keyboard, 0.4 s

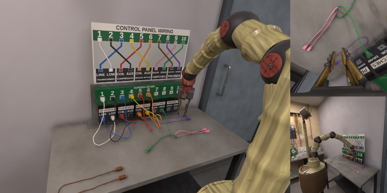R 280 499 947, 5 98 19, -94 -1 33, 21. Base. Camera 612, 3 40 92, 100 -8 0

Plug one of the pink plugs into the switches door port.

> d65 f12 s19 i1 e26 x2
